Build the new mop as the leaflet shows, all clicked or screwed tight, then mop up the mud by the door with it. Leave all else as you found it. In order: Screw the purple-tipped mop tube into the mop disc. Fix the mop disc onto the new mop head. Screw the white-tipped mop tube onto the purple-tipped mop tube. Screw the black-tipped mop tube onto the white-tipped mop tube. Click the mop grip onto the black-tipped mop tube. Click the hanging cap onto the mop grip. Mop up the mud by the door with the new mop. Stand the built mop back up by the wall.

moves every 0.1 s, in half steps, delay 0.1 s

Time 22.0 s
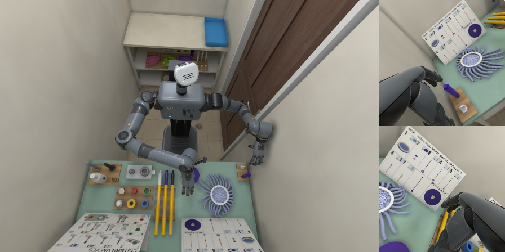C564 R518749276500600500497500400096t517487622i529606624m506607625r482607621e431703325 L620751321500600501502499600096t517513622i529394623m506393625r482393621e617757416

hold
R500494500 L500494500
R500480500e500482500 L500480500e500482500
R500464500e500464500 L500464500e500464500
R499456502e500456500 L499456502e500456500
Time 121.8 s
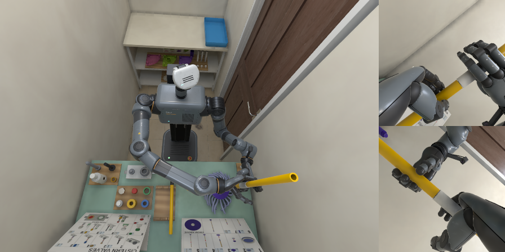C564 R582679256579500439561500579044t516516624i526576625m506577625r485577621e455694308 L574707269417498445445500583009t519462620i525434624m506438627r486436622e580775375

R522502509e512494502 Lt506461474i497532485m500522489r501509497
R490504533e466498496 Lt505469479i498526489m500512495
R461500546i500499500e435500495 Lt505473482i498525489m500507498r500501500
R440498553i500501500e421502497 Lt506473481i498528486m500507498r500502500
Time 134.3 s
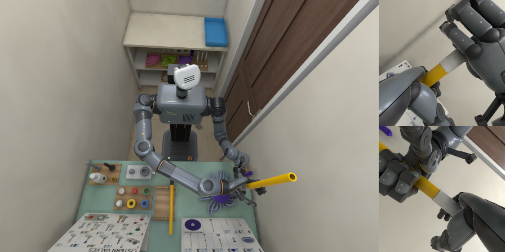C564 R584681257578500438562500578042t516516624i526571625m506578625r485578621e455695308 L562709256416500445445500584033t517509623i524461567m506459565r487462560e578774367

hold
R504502499500500500500
hold
R498500499i500501500
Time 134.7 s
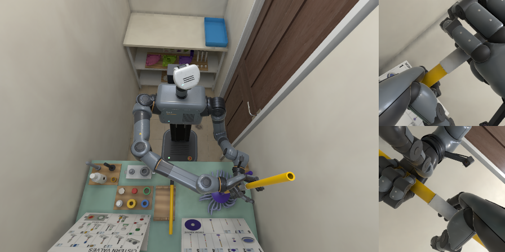C564 R584681258578500438562500578045t516516624i526577625m506578625r485578621e455695308 L562709256417500444444500583033t517509623i524461567m506459565r487462560e577774367

hold
hold
R503502497
R504502495
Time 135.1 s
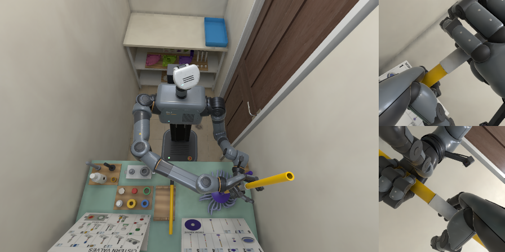C564 R583681257578500438562500578045t516516624i526577625m506578625r485578621e455696308 L561709256417500444444500583033t517509623i524461567m506459565r487462560e577774367

R501502496
hold
hold
hold
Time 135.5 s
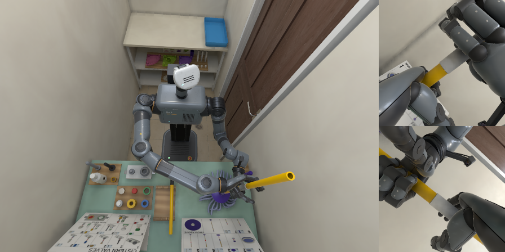C564 R584681257578500438562500578045t516516624i526577625m506578625r485578621e456696308 L561709256417500444444500583033t517509623i524461567m506459565r487462560e577774367

R490502505500488500500t500505500i500495500m500495500r500495500
R480502511500474500500
R474502511500470500500t500505500m500495500r500495500
R475502513500470500500t500504500i500496500m500495500r500495500
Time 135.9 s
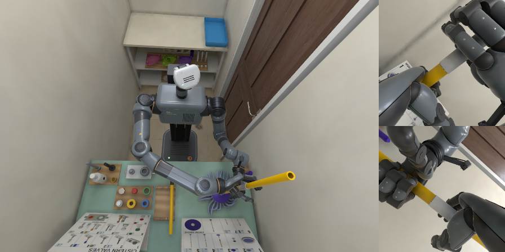C564 R582681259584500445555500584038t516519624i526574625m506574625r485574621e455696308 L562709256417500444444500583033t517509623i524461567m506459565r487462560e577774367

R477502514502470501500t500504500i500496500m500495500r500495500
R479500514502470501500t500504500i500496500m500495500r500495500
R479500514500470500500t500504500i500496500m500495500r500495500
R479502513500472500500t500505500i500496500m500495500r500495500
